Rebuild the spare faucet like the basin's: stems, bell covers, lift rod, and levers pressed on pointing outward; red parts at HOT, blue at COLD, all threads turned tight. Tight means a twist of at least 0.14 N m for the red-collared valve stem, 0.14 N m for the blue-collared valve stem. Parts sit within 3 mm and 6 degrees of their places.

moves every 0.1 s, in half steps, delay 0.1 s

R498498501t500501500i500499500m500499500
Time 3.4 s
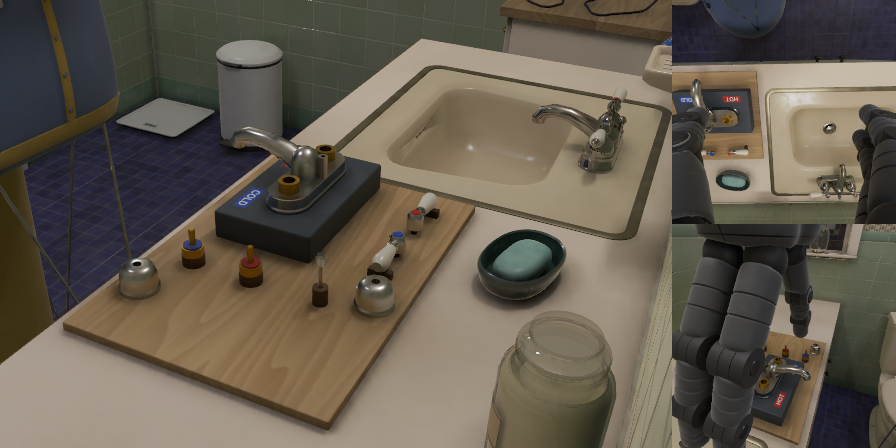C531 R496557537500600500551500586152t500408677i515590678m485590678e441451441

R494504492500498500500t500509500i500491500m500491500
R488514477500496500500t500512500i500488500m500488500
R481526454500492500500t500511499i500489499m500489499
R473538433500486500500t500508499i500490499m500490499
R468544422500482500500t500506500i500489500m500489500e482518421
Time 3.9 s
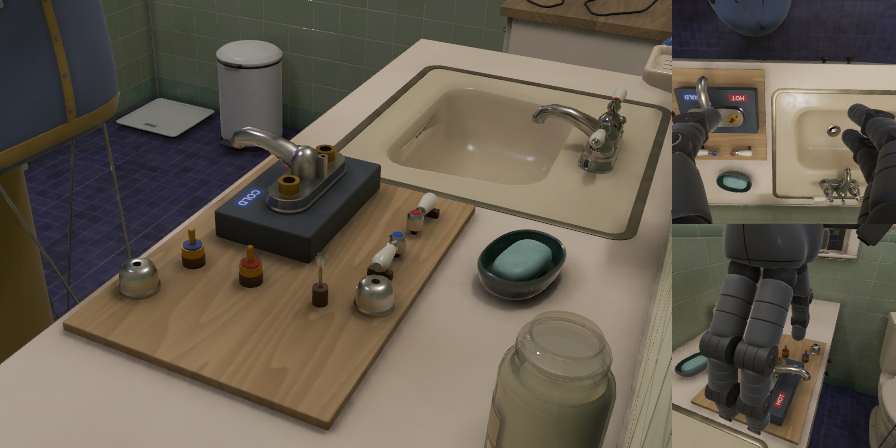C531 R493562529500600500546500589133t500421677i515576678m485576678e441452435

R466546419500480500500t500506500i500488500m500488500e477516420
R466546419500478500500t500506500i500488500m500488500e475520422
R465546421500476500500t500507500i500488500m500488500e473524423
R467548420500474500500t500508500i500488500m500488500e472524424
R467546420501472502500t500509500i500488500m500488500e470524425
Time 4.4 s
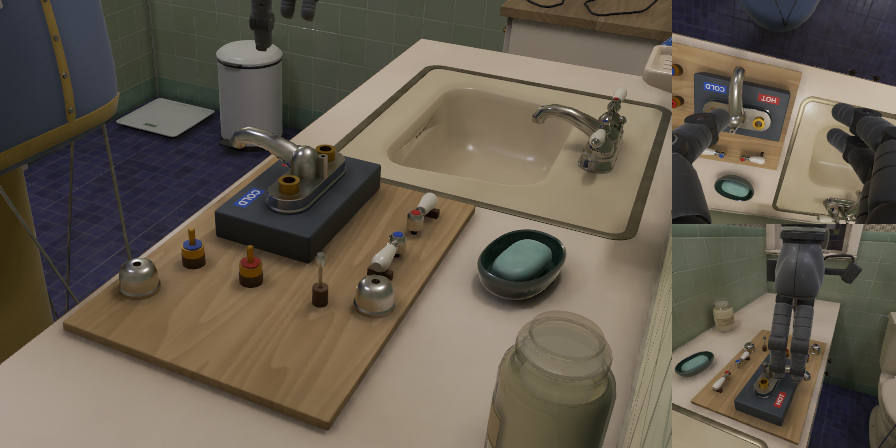C531 R483575506500600501527499596104t500432677i515558678m485558678e434458413

R467546420500472503500t500509500i500488500m500488500e469526426
R468546419500472500500t500509500i500488500m500488500e465528429
R467546420500472500500t500509500i500488500m500488500e462528431
R467546420500472500500t500510500i500488500m500488500e461530432
R467546420499474498500t500511500i500488500m500488500
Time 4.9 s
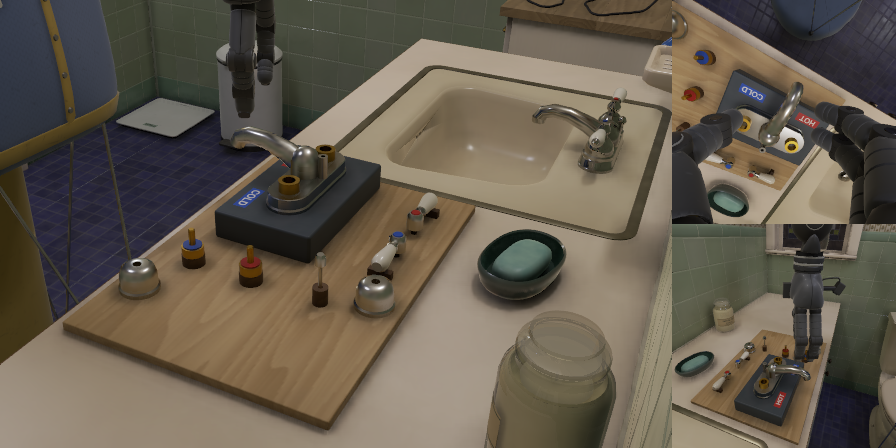C531 R474589482499600502499498600072t500446677i515540678m485540678e424465393

R467544420499474498500t500512500i500489500m500489500
R467546420498476501500t500512500i500495500m500495500e455534434
R468546419498478501500t500512500i500496500m500496500e451534439
R468546419500480500500t500512500e447538437
R468544422500482500500t500503499i500496499m500496499e445540438
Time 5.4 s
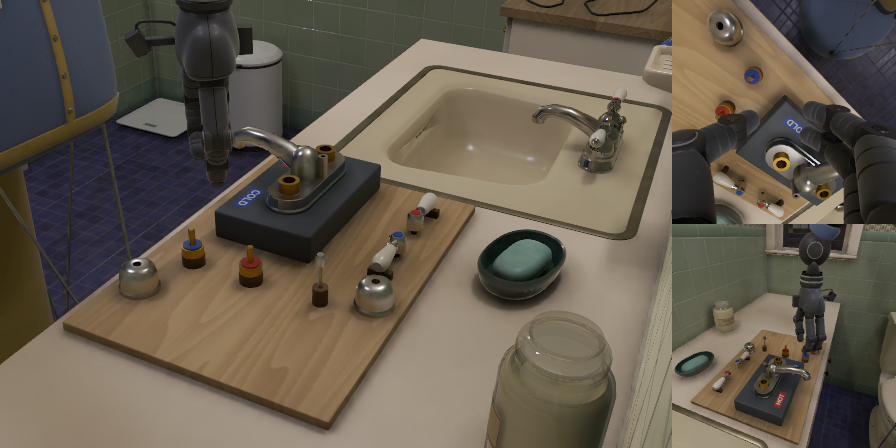C531 R465602459499600503475497597042t500464677i515528678m485528678e411474374

R474542440499486498500t500512496i500489497m500489497
R482538466497490500500t500504499i500498499m500498499
R492526486t500512497i500494498m500494498
Rt500498502i500506502m500506502
hold
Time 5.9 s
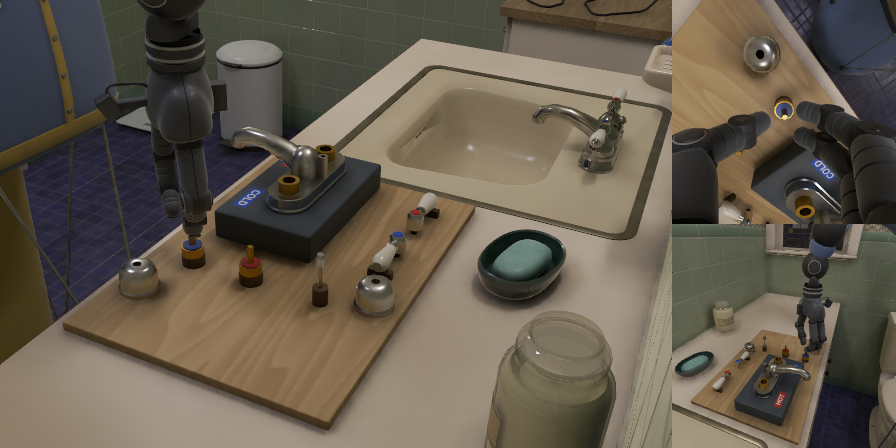C531 R460612447499600503466497594022t500476674i515521676m485521676e403483364

hold
hold
hold
hold
R501496504
hold
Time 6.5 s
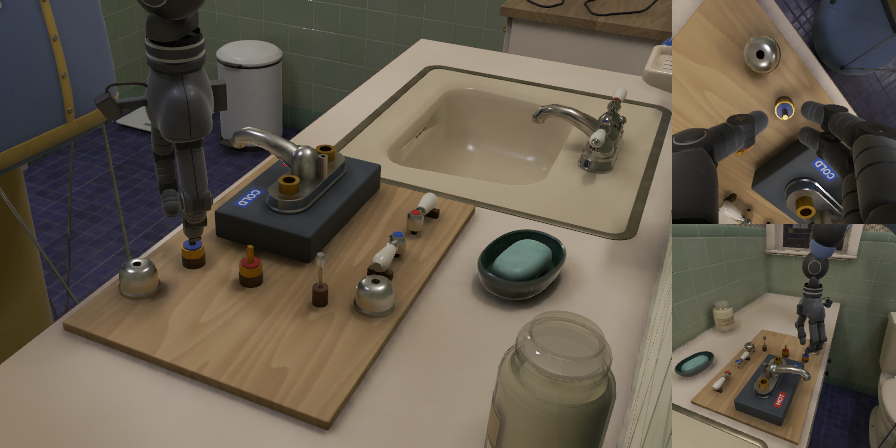C531 R460612447499600502466497594033t500472676i515527678m485527678e403483364

hold
R500500503
R500514503
R501530502
R501540502e516528491
R500542500e515528494
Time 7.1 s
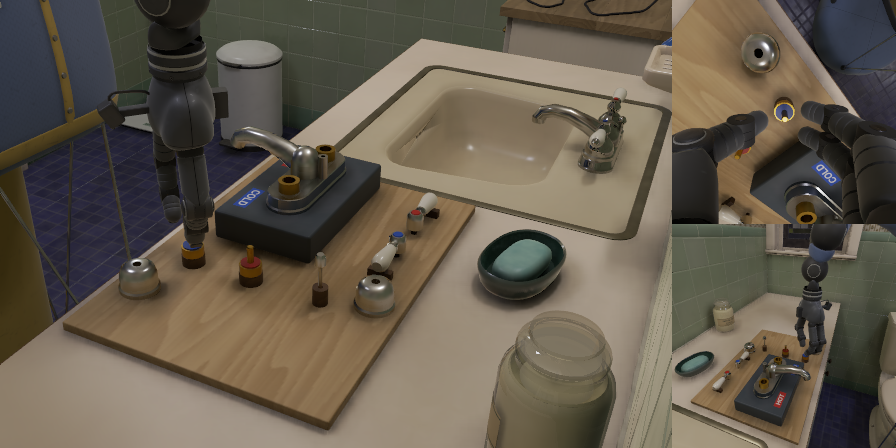C531 R461615447499600502466497594033t500472676i515527678m485527678e405485364

R500534503e512526493
R498526504e510524493
R500512503e502514493
R500502503e498506494
hold
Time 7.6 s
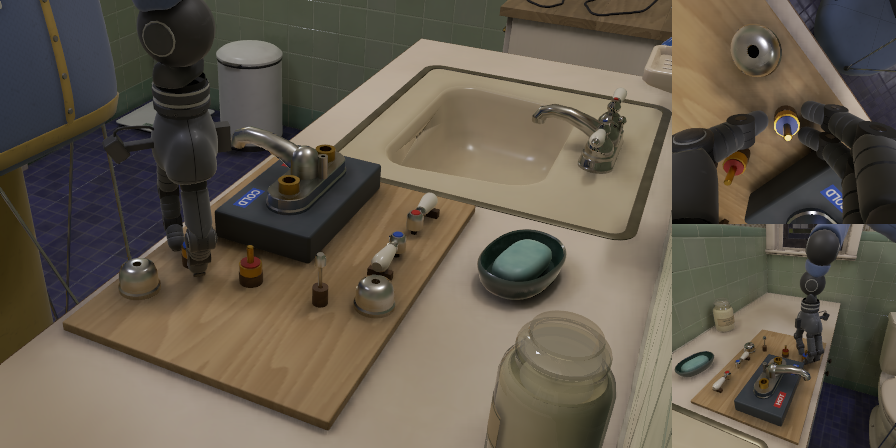C531 R461624447499600502466497594033t500471676i515527678m485527678e409490363

hold
Rt500504500i500496500m500496500
Rt500505500i500495500m500495500
Ri500495500m500495500
Rt500505500i500495500m500495500
Rt500504500i500495500m500495500
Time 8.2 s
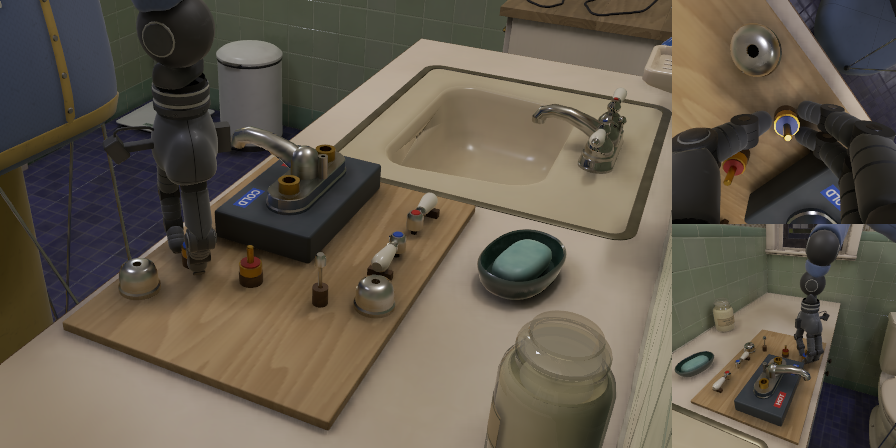C531 R461624447499600503466497594025t500476676i515523678m485523678e409490363

Rt500504500i500495500m500495500
Rt500501500i500499500m500499500
Rt500505498i500496498m500496498
Rt500511496i500492497m500492497
Rt500515494i500489496m500489496
hold
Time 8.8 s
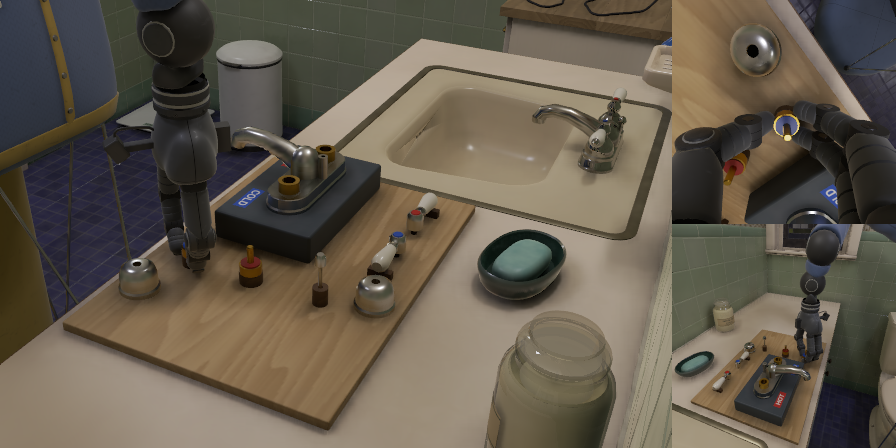C531 R461624447499600503466497594017t500479676i515519678m485519678e409490363

Ri500489496m500489496
hold
hold
R500476503
R500454503
R500446503
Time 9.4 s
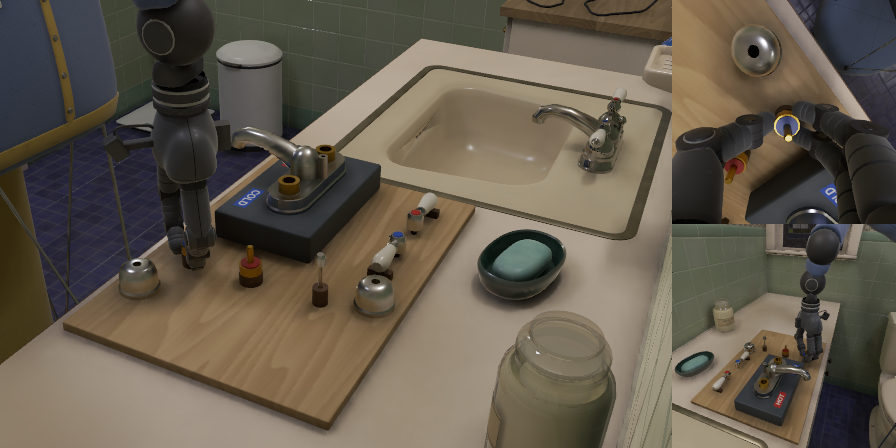C531 R461622447499600503466497594015t500480676i515518678m485518678e408489363

R500448503e473472500
R500468503e480480500
R500488503
hold
hold
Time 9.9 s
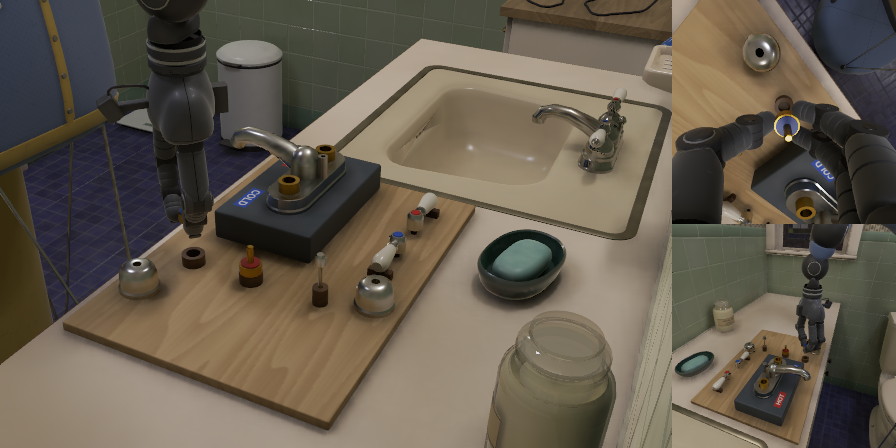C531 R461613447499600502466497594015t500480676i515518678m485518678e403483364

R515492514500480500500
R534484527500458500500
R545478534497440500500e540480535
R547476537499424498500e541474542
R546476536500418500500e538476542
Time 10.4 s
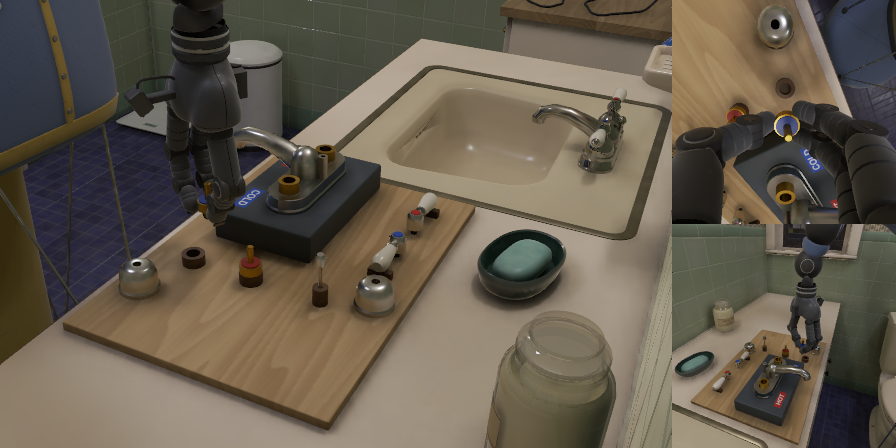C531 R467610451498600502441498580015t500480676i515518678m485518678e410480370

R545480534500416500500e537478540
R542480534500416500500e535480541
R542478534500418500500e532478544
R543478535500418500500e531476546
R546480536500420500500e533478548
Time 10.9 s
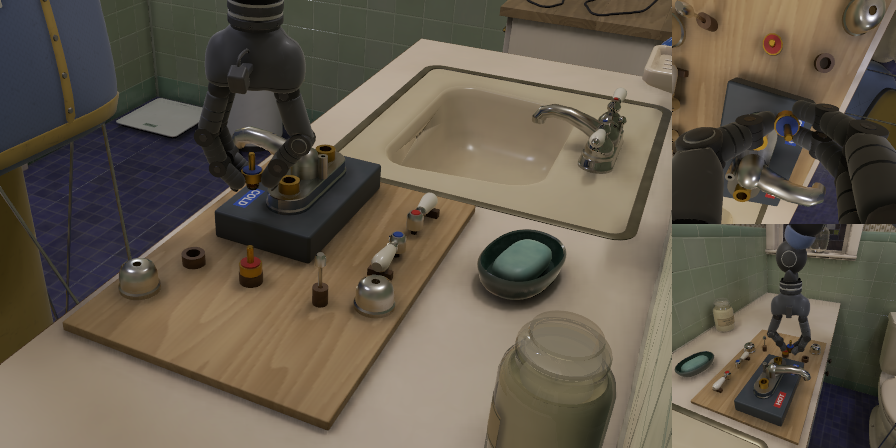C531 R480605460497600500401497513015t500480676i515518678m485518678e421473383

R541492532500434500500e532488541
R530504525500450500500e530498530
R515506514500474500500e518504514
Re504504499
R498498501502500499500
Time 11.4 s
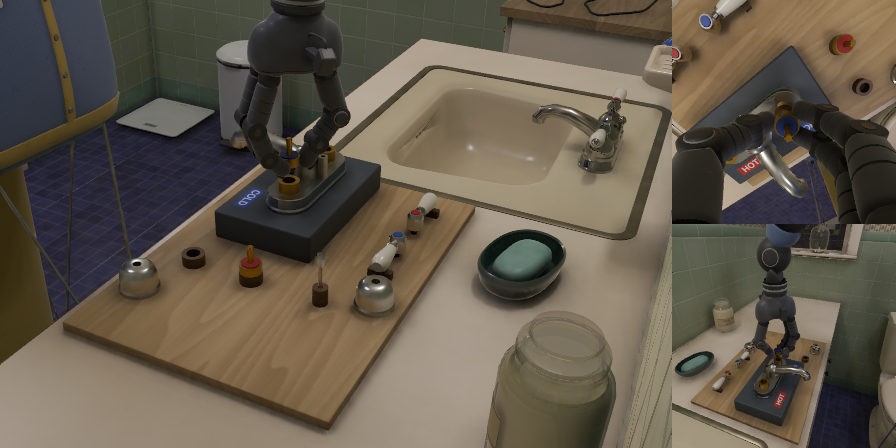C531 R489604467496600498408496460015t500480676i515518678m485518678e429469393

hold
R500498503500500500500
R499506506
R496512505
R498512504
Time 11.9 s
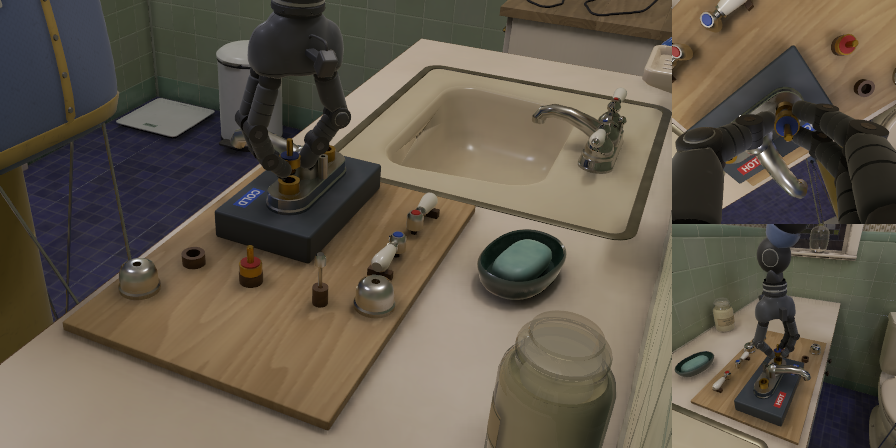C531 R489604467496600499409496460015t500480676i515518678m485518678e429469393

R500510503
R500510503
R498508501500502500500
R498504501500512500500
R500500503500526500500
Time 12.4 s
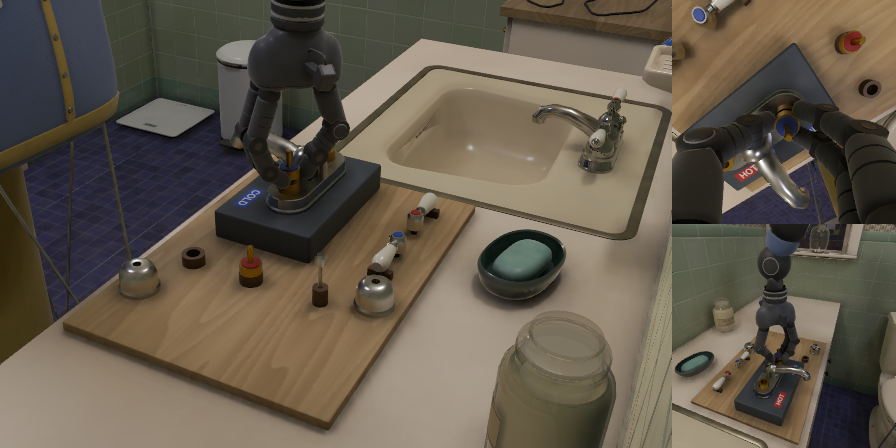C531 R489608467496600499408496461015t500480676i515518678m485518678e431472392

R500498500500550500500e499514488
R500498500500570500500
R500498500500578500500
R500498500500576500500e498524477
R498498501500546500500
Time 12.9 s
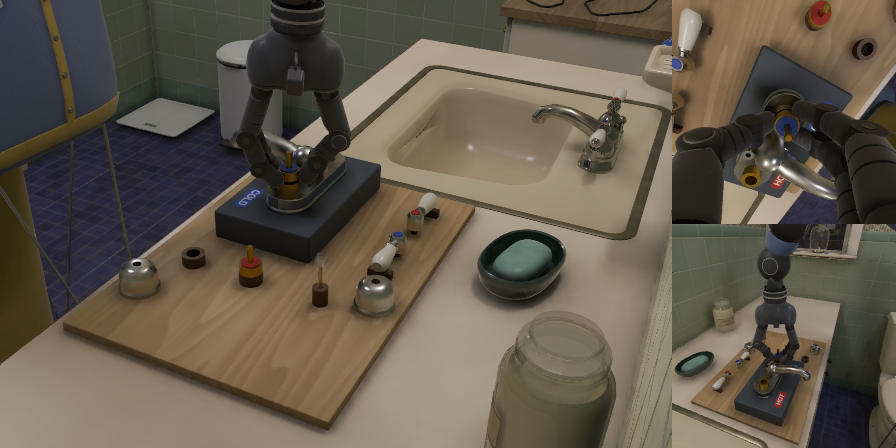C531 R489608467496600501401496511015t500480676i515518678m485518678e430476388

hold
R500498503498502501500
hold
hold
Rt500510496i500493497m500491497
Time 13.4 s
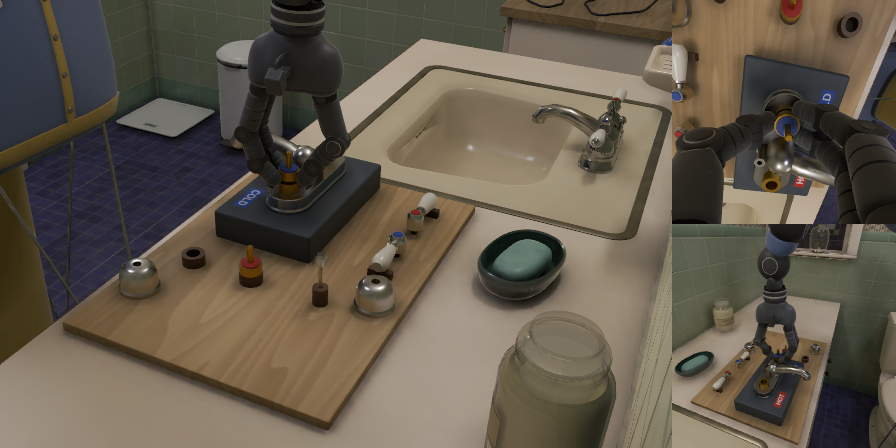C531 R489608467496600501405496532015t500481676i515518678m485518678e430478387

Rt500503499i500497499m500497499
Rt500499500i500501500m500501500
Rt500498500i500502500m500502500
Rt500498500i500502500m500502500
hold
Ri500501500m500501500
R500494503
R500490503
R500482503499500496500
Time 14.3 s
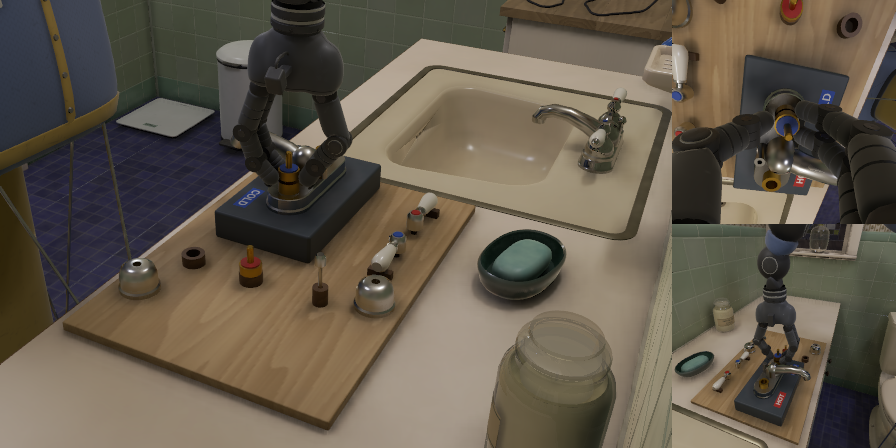C531 R489608467496600501405496531022t500477676i515521678m485522678e430477387

R498478504499500491500
R498478504498500494500
R500480503i500501500
Rt500499500m500501500
hold
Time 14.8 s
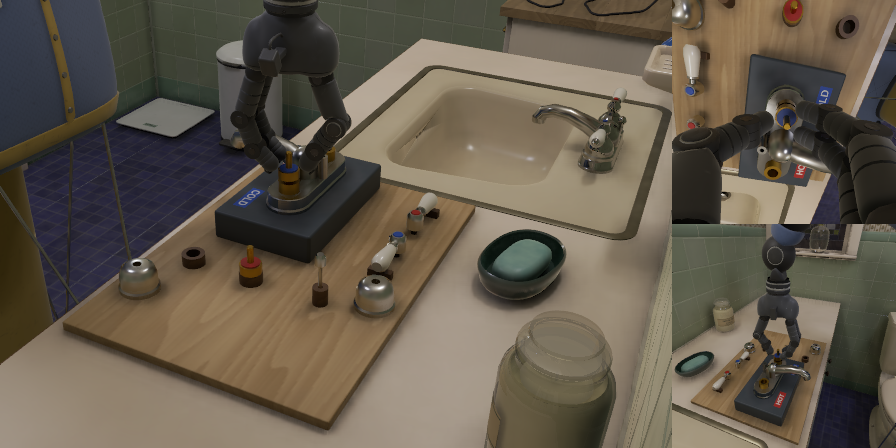C531 R489603467500600500405500531022t500477676i515522678m485522678e427474387

Rt500499500i500501500
hold
Rt500503500i500496500m500496500
R500496503t500504500i500495500m500495500
Rt500504500m500495500
Rt500503499i500498499m500497499
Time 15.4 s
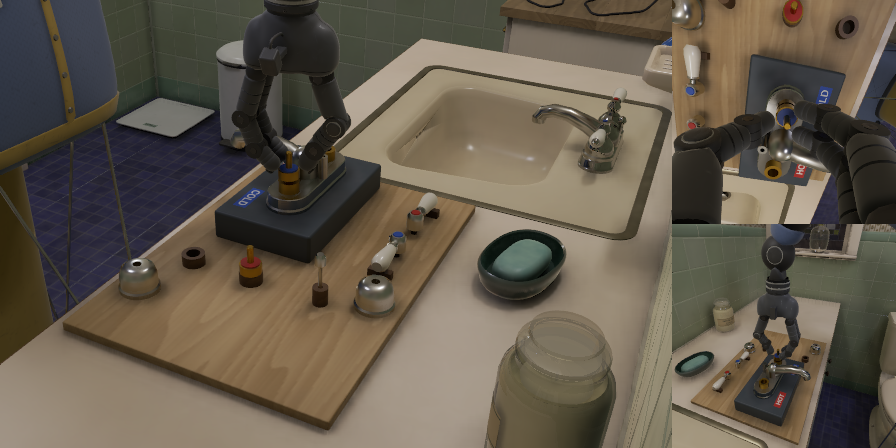C531 R489603467500600500405500531017t500479676i515519678m485519678e427474387

Rt500510496i500492497m500492497
Rt500502499i500498499m500498499
Rt500506499i500495499m500495499
Rt500495503i500503502m500504502
R500502503
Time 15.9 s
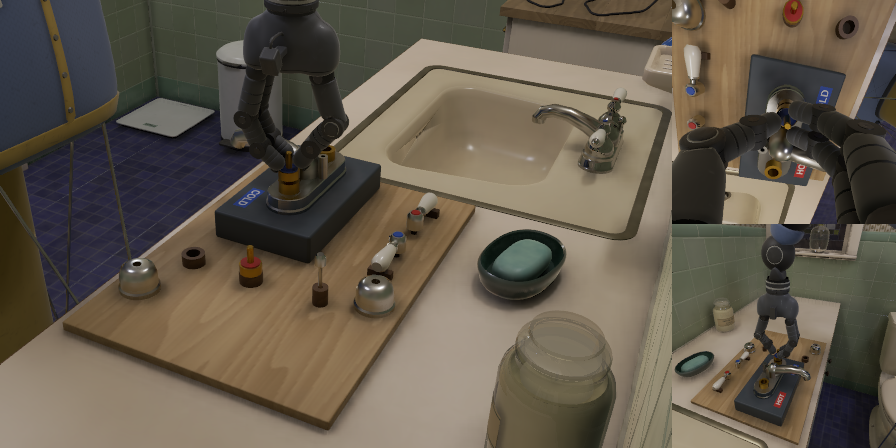C531 R489603467500600500405500531004t500486674i515513676m485513677e427474387

R500510503
R500516503500506500500
R498516501499538498500i500503502e507518492
R500514500499570498500i500504503e505522489
R500514500500584500500i500506504e504528482
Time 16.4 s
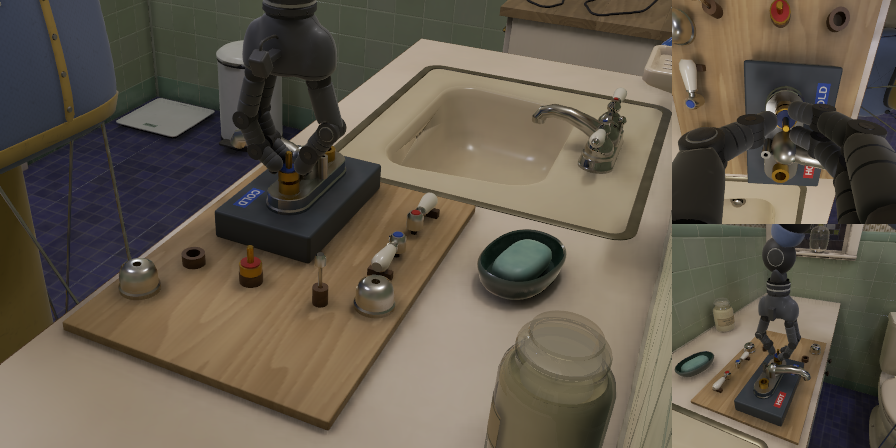C531 R489604467500600500413500549011t500481677i515513675m485517678e428475387

R501512502502590499500i500508505e504530482
R500512503500590497500i500510506e504528482
R500512503499590498500i500511507m500499500e507528485
R500512503500590500500i500513507e507528485
R500512503499590498500i500514508e507528485
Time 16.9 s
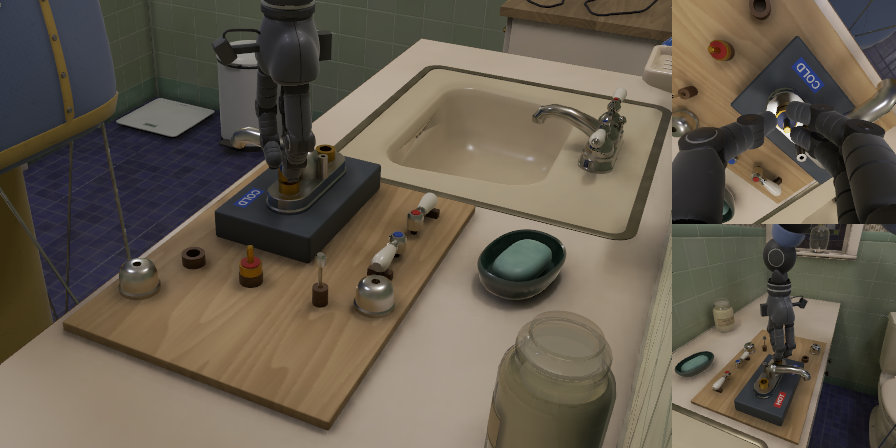C531 R488604467499600500479500598011t500481677i515511675m485518678e429480384

R500514503499588498500i500516508e506526488
R500514503499588498500i500517508e506526488
R500514503499590498500i500519508e506526488
R498514501499590498500i500520508e507526490
R498514501497588500500i500522509e510528490
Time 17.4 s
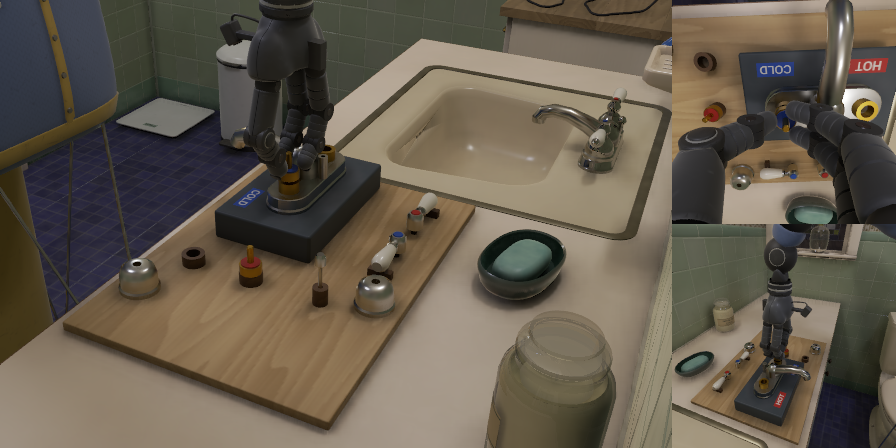C531 R488604467500600501560499580010t500481677i515511675m485517678e429484381

R500514503497582500500i500523509e511524495
R500516503497552500500i500524509e508516497
R498516501498520501500i500524508
Ri500525508
Ri500526508
